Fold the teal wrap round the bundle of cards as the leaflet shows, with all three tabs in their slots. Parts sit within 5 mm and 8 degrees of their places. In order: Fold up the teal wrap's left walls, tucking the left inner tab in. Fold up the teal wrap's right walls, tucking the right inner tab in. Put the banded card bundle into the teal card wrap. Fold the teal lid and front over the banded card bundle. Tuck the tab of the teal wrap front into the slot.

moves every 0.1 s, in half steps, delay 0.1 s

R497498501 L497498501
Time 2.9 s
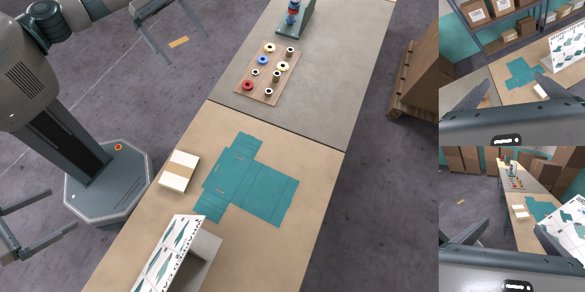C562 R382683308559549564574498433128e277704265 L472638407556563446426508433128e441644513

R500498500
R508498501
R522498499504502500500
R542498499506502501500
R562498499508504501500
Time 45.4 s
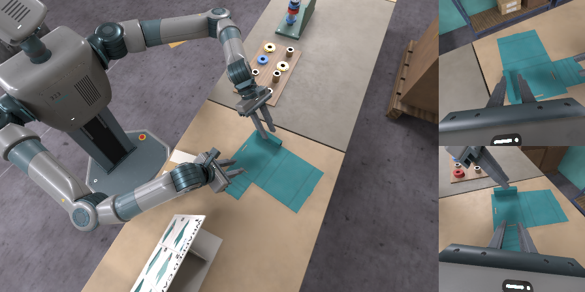C562 R506723353557571541554505416032e390706310 L537724386541578453426499433032e490686499

R474498465502552505500 L475496456496548498500
R472498464502552505500 L473496457496548498500
R472498464502550505500 L473496457496548498500e507504475
R473498462505552504500 L473494457496548498500e507500475
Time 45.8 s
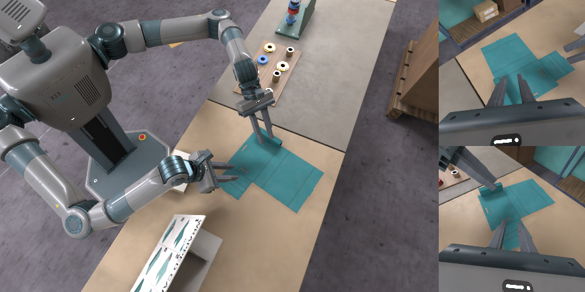C562 R503723347564572524528507404032e385708305 L534724379528577443411499454032e490687497

R472500464505552504500 L473496457496548498500e508504466
R475502467503552503500 L472496459496548500500
R478510471502550505500 L474502465497548501500
R484516478502550505500 L478508471498550499500
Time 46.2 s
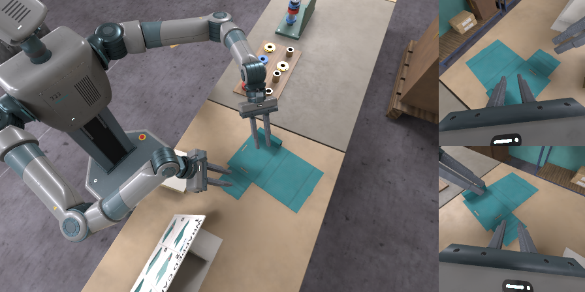C562 R498724341567574504496510401032e383709304 L529724372510576436401498483032e491688492

R488526484502552505500 L482518477496550498500
R491532490502552505500 L487526485496550498500
R494536493502552505500 L488536493496548498500
R495536496503552503500 L492540499496548498500
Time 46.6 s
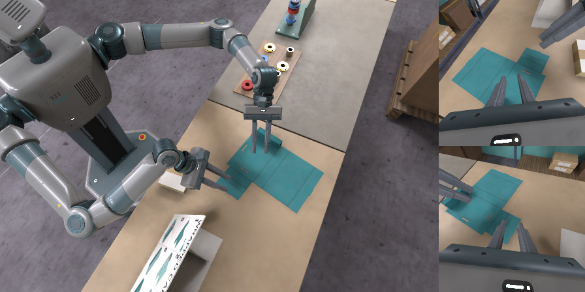C562 R497728338564576487468511406032e387711308 L527727368492575435401499510032e492692485

R495534498503548503500e533508543 L492538499496544498500
R495532498503544503500e529492533 L493534501496540498500
R495524498501534503500e523482521 L494526499498530499500
R495516498501524503500e519478513 L494518499498522499500
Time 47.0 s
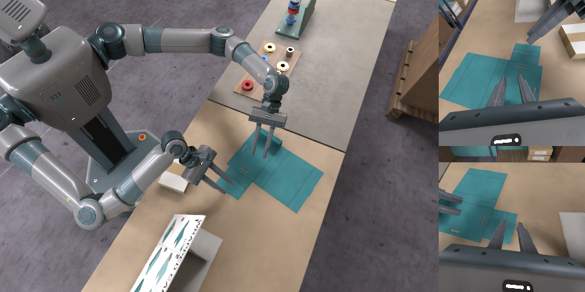C562 R496734338557578474446511416032e390711313 L526733368478574437405499532032e493695480

R495508498e512484507
R496504500500508500500 L496504500501506498500
R497500501
L497498501
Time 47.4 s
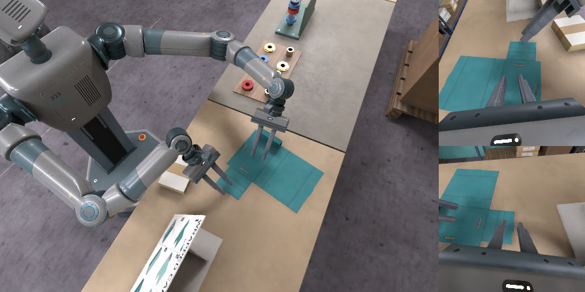C562 R496736338553578468438511423032e392709314 L526735368472574438409500541032e493696477

R497498501500500500500
hold
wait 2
R500506500 L496506500
R503516499 L496518500
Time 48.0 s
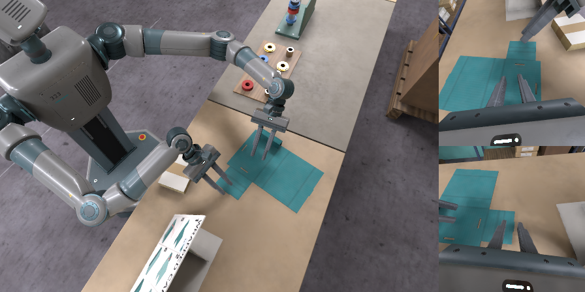C562 R496736338553578468437511423032e393709315 L526735368472574439409500541032e493696477

R503522499502498501500 L496534500
R501522498 L497542501
R498516499 L497540501
L497534501
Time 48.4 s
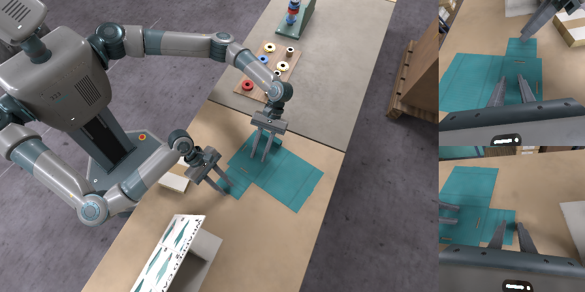C562 R497739338553579468438511423032e392710315 L526740368472574438409500541032e492698477

hold
L497534501
hold
hold
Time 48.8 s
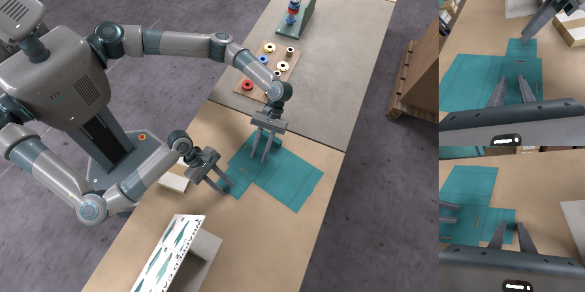C562 R497740338553578468438511423032e392711315 L526740368472572437409501541032e492699477

R508502508
R515500515
R518500519500500500500
R515500515497500503500
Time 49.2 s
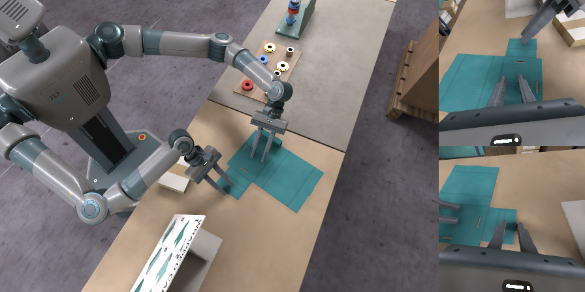C562 R498740339553579468438511423033e393711316 L526740368472572437409501541032e492699477

R509500510493500506500
R509498510487498510500e521466516
R509496508484498512500e529448519
R509498508481498513500e530432517
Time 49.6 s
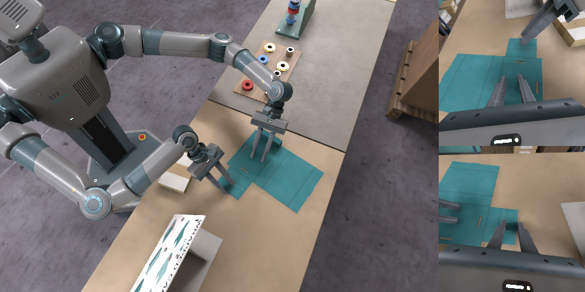C562 R498740339549579463436504423034e396708319 L526740368472573437409501541032e492699477

R509500508480498515500e531434524
R509502510479498517500e531444533
R509502510479496517500e531448538
R509502510479496517500e533448543
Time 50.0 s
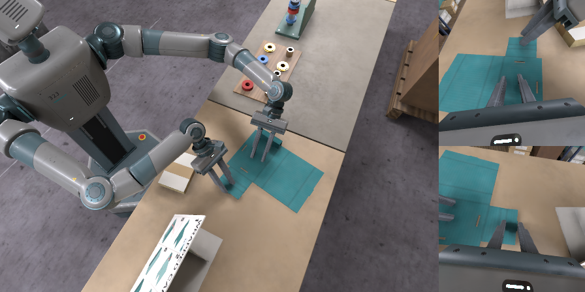C562 R498739340541578454437488423034e401697322 L526740368472573437409501541032e492699477

R509502510479496517500e532458547
R509498510479496517500e527466547
R510490511484496512500
R511480514490498509500
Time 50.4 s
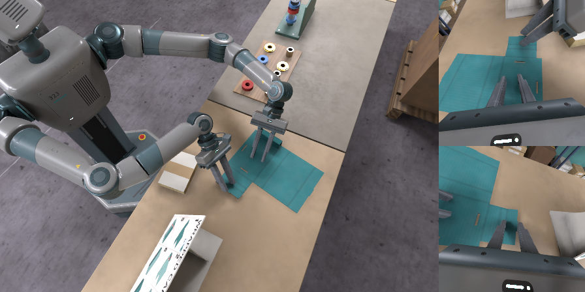C562 R499738340533575443439470426034e407689331 L526740368472572437409501541032e492699477

R515476520500498500500
R520476524510498493500
R524478530516496488500
R526484531517496486500
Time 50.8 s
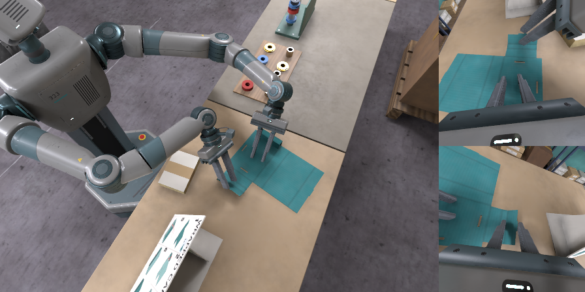C562 R500734342532575443439470427034e408686333 L526740368472572437409501541032e492699477

R520492524514496489500
R512498516510498491500
hold
hold
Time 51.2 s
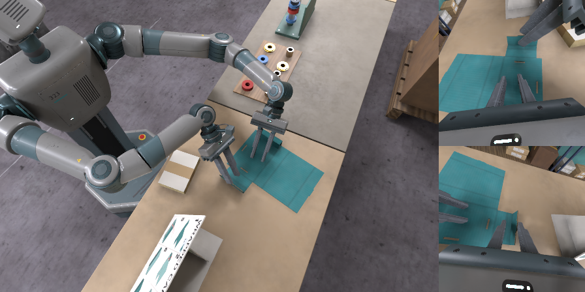C562 R503732345537577448439478424033e408686333 L526740368472572437409501541032e492699477

hold
hold
R496496494512498492500
R490488487522500484500
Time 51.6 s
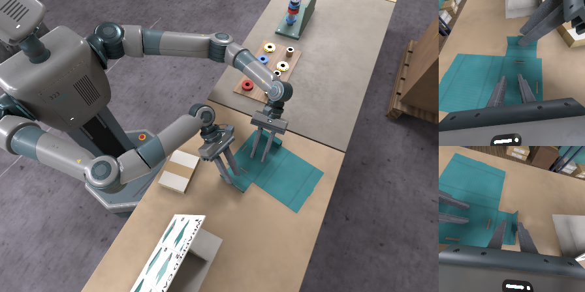C562 R503732346538577448438479424033e408686333 L526740368472572437409501541032e492699477

R484486478531500479500
R478488471533500475500
R477492468533500475500
R478500471530500476500
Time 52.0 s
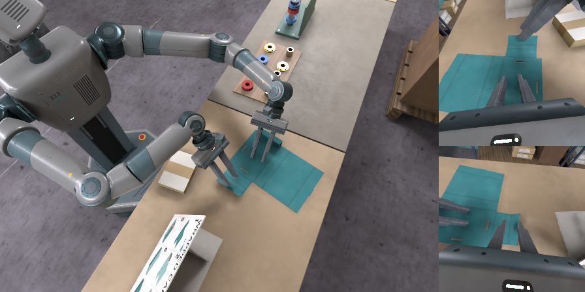C562 R500730342547579460437498422032e402688322 L526740368472572437409500541032e492699477

R484516478529500478500
R491534490527500479500
R503538503
R511534514
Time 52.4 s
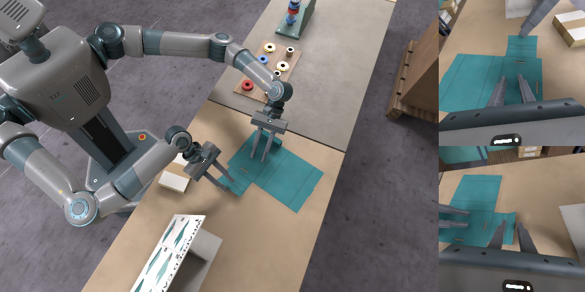C562 R498733339557578473438518423032e393696310 L526740368472572437409501541032e492699477

R516522518497500503500
R516512518486500511500
R516508518480500515500
R516506518478500516500
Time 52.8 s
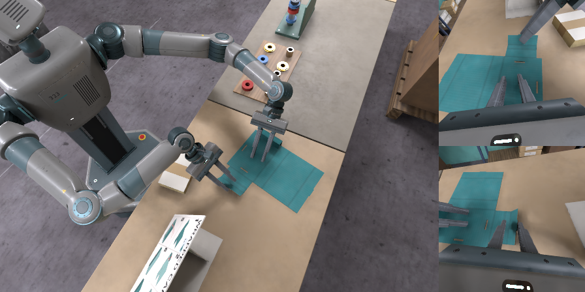C562 R500736342555578471438516423033e394699312 L526740368472572437409501541032e492699477

R512512516473500521500
R510512513470498524500
R507508510476500520500
hold
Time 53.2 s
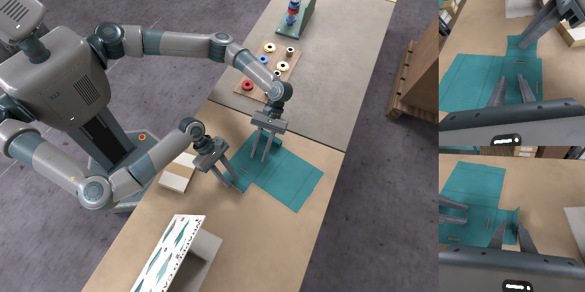C562 R502738344547579460437497422033e401694321 L526740368472572437409501541032e492699477

hold
hold
hold
R500500500500498500485
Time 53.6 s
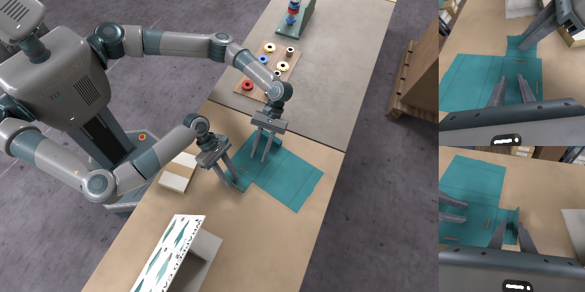C562 R502738345544579456437492423033e404692326 L526740368472572437409501541032e492699477

hold
hold
hold
R502498501
R506482507499500502500
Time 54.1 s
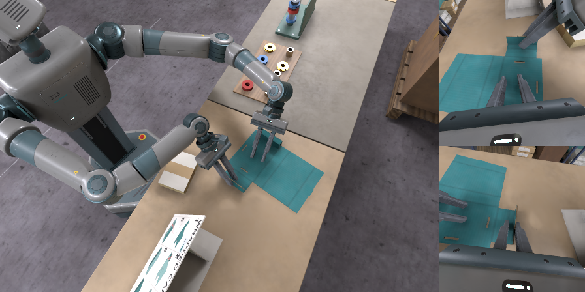C562 R502738345544579456438492422018e404692325 L526740368472572437409501541032e492699477

R513466515497500503500
R528458532496500505500
R540458548
R546458555501500498500
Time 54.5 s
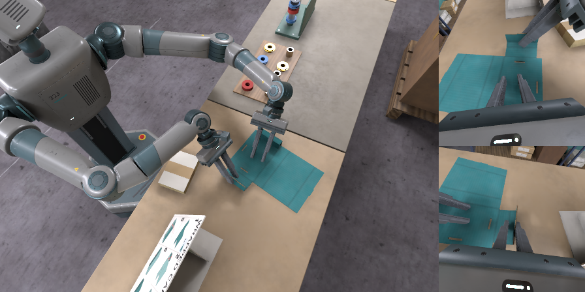C562 R504733347542579454437489423020e407687331 L526740368472573437409501541032e492699477

R543462552504500495500
R529470534507498494500
hold
hold
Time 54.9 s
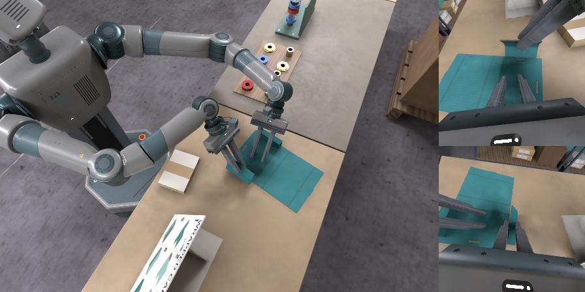C562 R510727354542579455437490423019e410684338 L526740368472572437409501541032e492699477

hold
hold
hold
hold
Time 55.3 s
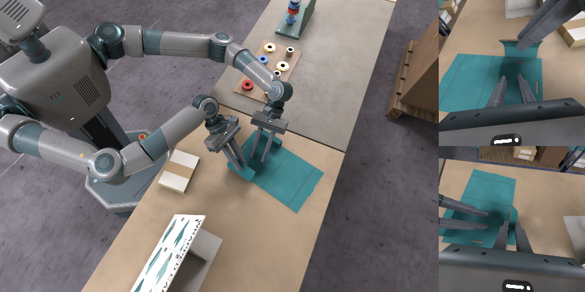C562 R510727355543579456438491422019e410684338 L526740368472572437409501541032e492699477

hold
R488484482507500494519
R475468463513500490500
R456458437518500484500
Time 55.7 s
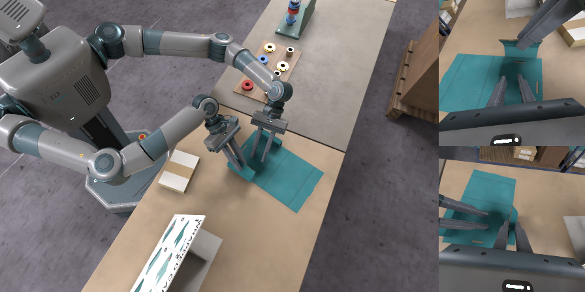C562 R510726355544579457438492422026e410684337 L526740368472572437409501541032e492699477

R442462422523500482500
R432484411526500481500
R430512410527500479500
R442550424527500479500
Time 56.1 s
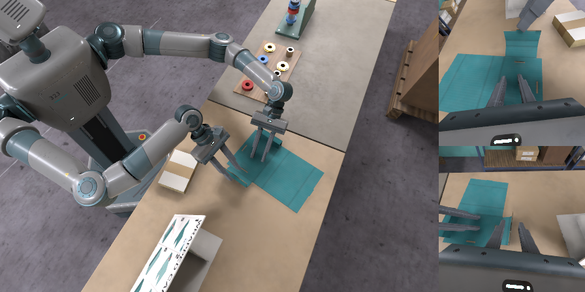C562 R502720344552579466438507422038e400686318 L526740368472572437409501541032e492699477

R461574450527500479500
R493568490529502480500
R520544529531500479500
R545522557532500477500
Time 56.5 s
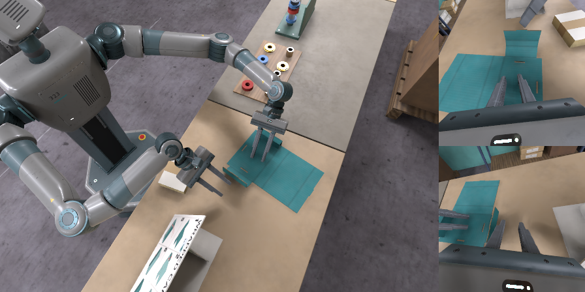C562 R495729335561576478440526425038e386699303 L526740368472572437409501541032e492699477

R556512571530500476500
R554520570531500474500
R550534561528500477500
R541532551
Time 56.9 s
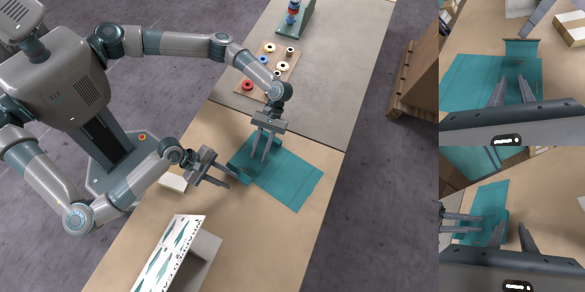C562 R502732344571570490444546431038e386708307 L526740368472572437409501541032e492699477

R535520544503500497500
R528512536489500510500
R524510530477500518500
R520516524472498525500
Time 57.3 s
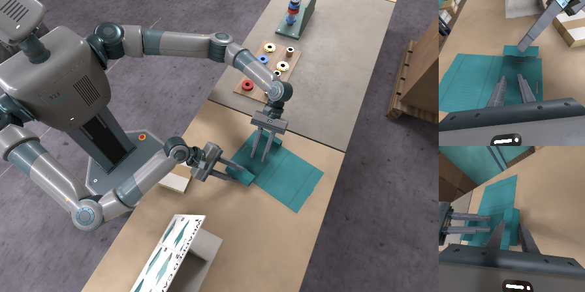C562 R508735351574567493446552434039e389713312 L526740368472572437409501541032e492699477

R514516517469500526500
R507512510476500520500
R503506503486500511497
R500502500494500504509
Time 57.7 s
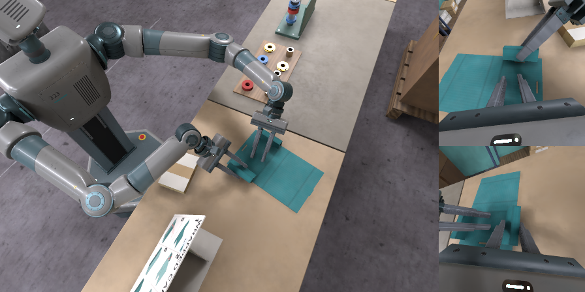C562 R511738355565574483441534427038e398705321 L526740368472572437409501541032e492699477

R499502497
hold
hold
hold
hold
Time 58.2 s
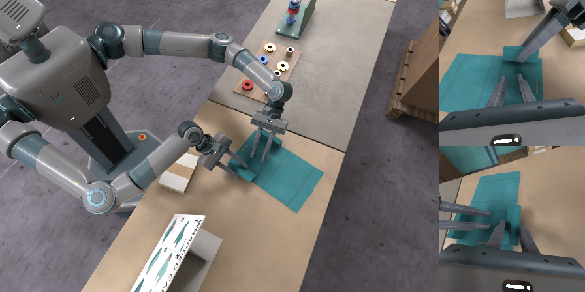C562 R511738355564575481441531426038e399704322 L526740368472572437409501541032e492699477

hold
R501502498
R503504497
hold
R503504497
hold
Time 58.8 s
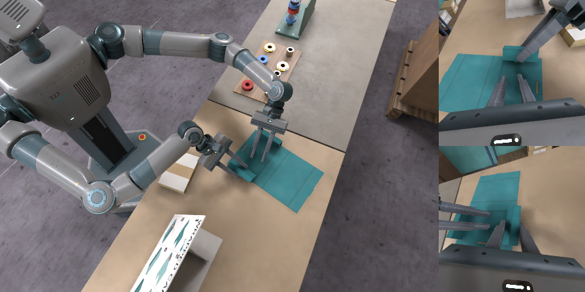C562 R511738355563575481440531426038e399704322 L526740368472572437409501541032e492699477

hold
R501502498500500500484
hold
hold
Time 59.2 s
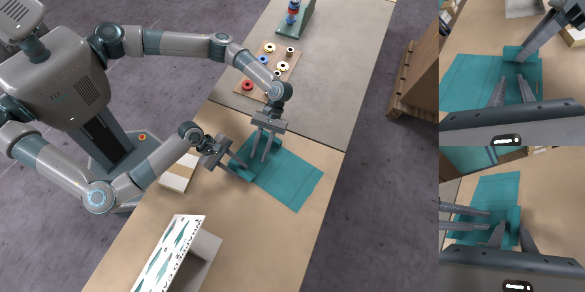C562 R511738355563575481441531426024e399704322 L526740368472572437409501541032e492699477

R501500498
hold
R501496498505500498500
R501492498512500492500
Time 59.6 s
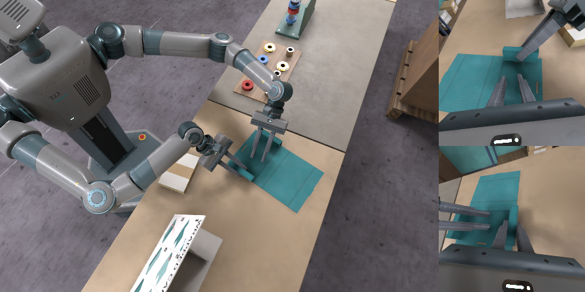C562 R511738355564575481441531426023e399705322 L526740368472572437409501541032e492699477

R503492499506500496500
R504496502491500505500
R507500505477500518500
R508504508467500525500
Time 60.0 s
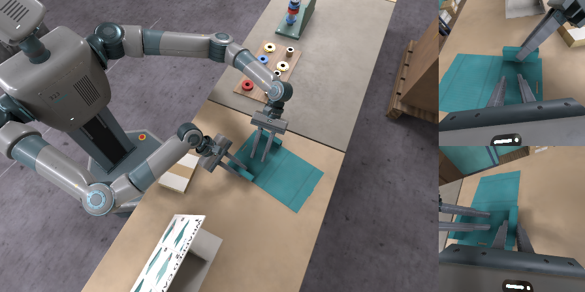C562 R511738355564575482441532426023e398705321 L526740368472572437409501541032e492699477

R508506508464500528500
R506506507463500530500
R504512506470500524500 L496528500
R503518503 L496516500
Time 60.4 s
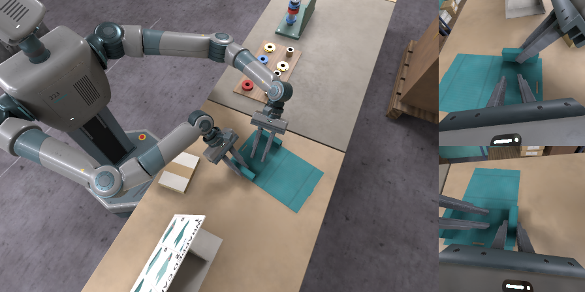C562 R512739356551579466437508423024e406697331 L526740368472572437409501541032e492699477

R501520503490498507500 L495502498
R501520503 L493484490504504500500
L487462475497510503500
L479440454490520507500
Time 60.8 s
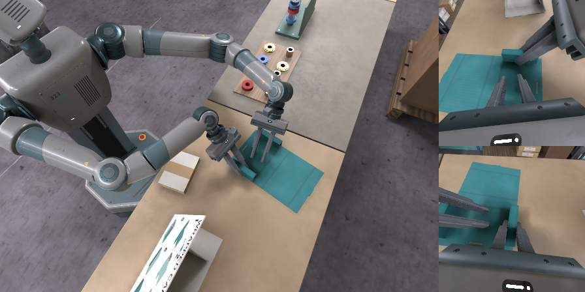C562 R513740356548579461437500422023e409695336 L526739368471574439409500542032e492699476

L471432441485526509500
L462438428483532510500
L458456431483530510500
L457474439485526509500
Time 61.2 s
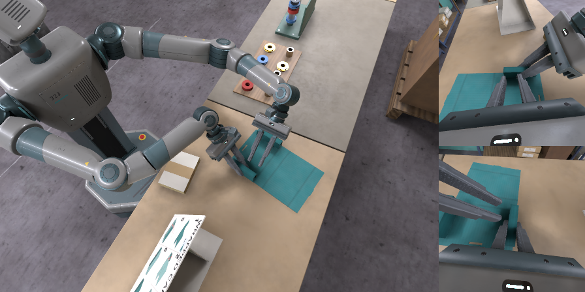C562 R513740356548579461437500422023e409695336 L521729359459567438416499554032e493696465

L466500459489518506500
L478526475
L489540491
L495538496
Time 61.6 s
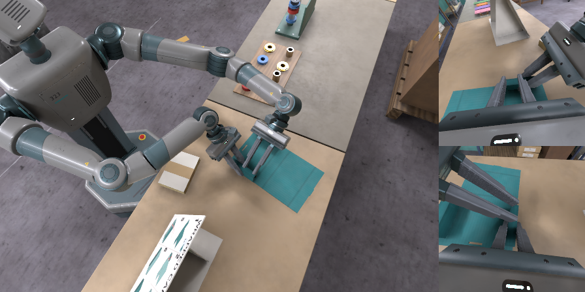C562 R513740356548579461437500422023e409695336 L516730352451562439422500562032e492697455

L497514501
L499488502
R499508502 L508466512
R497502501 L523446528
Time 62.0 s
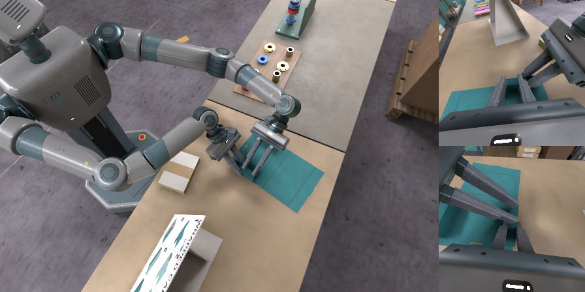C562 R513740356548578461437500422023e409695336 L516730352450561438422500563032e492698455

R497500501 L524446535
R496498500 L517464527
hold
hold
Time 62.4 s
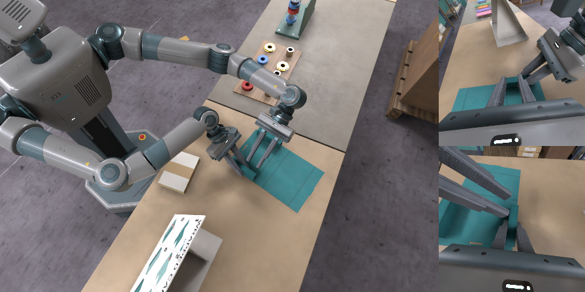C562 R513740356548579462437500422023e409695336 L520723356451562438422500562032e492694457

hold
hold
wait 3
R494498499
hold
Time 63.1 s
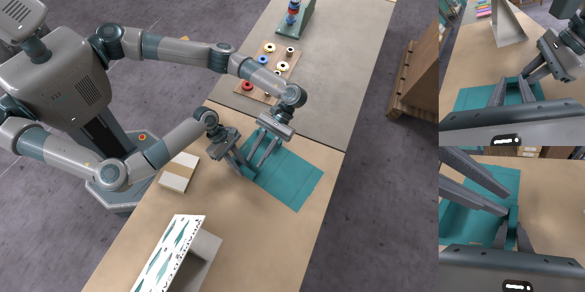C562 R513740356548579462438500422023e408695336 L520723356451562439422500563032e493694457

hold
R496498500
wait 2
R497496501500500500540 L501496512501502498513
R497494501500500500540 L508496526503502497500
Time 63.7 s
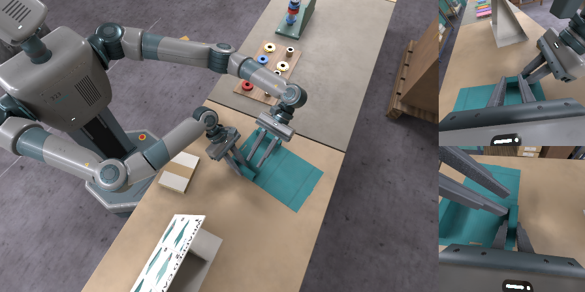C562 R512740356548579462438500422023e408695336 L520723356451562439422500563033e493694457

R497482501500500500540 L522496549506500496500
R496466500500500500540 L534496572508500492500
R494442499500498500540 L545496596510500491500
R491422500500494500540 L553494613513500490500
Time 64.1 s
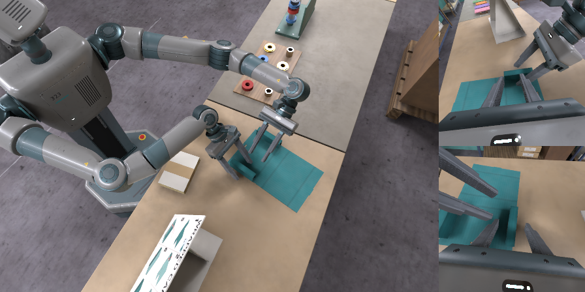C562 R512737356548579462438500422089e409693336 L525722364452565441422500563045e493692459

R483416499501486498525 L557494623514500489500
R474426499501480498500 L556494621514500489500
R477450498 L539496589510500491500
R485474500500490500500 L520496548
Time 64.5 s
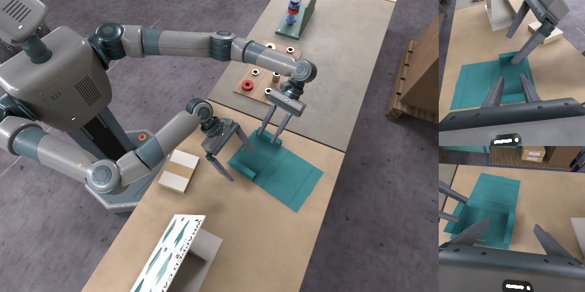C562 R510725356551579465444500417128e407687331 L534722383456571445422500563045e494688467

hold
hold
hold
hold
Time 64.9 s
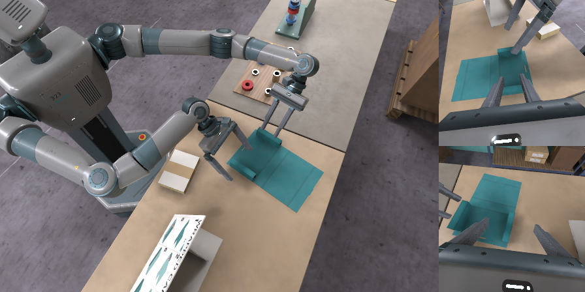C562 R509723356552579467446500416128e406686329 L536722387457573447422500563045e494686469

hold
hold
hold
L494496499
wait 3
B501501499
B506507492
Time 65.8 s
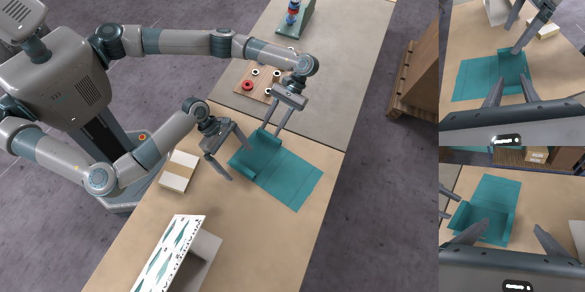C562 R509723356552579467446500416128e406686329 L536722387457573447422500563045e494686469

B516517478
B528527464
B536534456
B538537453
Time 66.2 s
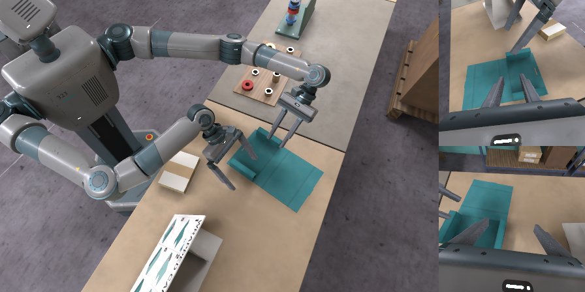C562 R516723340548579462438500422128e411686324 L545722369452573451429500570045e512686453

B535534455
B529528463
B518518476
B507507490
